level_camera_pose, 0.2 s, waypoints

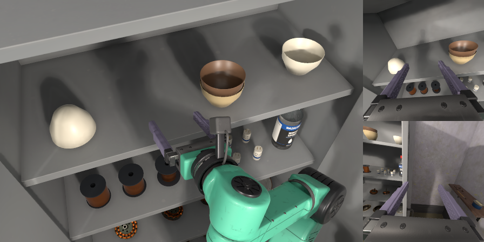R 744 719 156, -27 7 96, 96 -4 27, 80. L -25 465 382, -39 29 87, 92 15 36, 80. Camera 2054, -2 77 64, 100 3 0
R686680289473507596596496527080 L494616345461529587592515536080

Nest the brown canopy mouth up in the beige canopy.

done
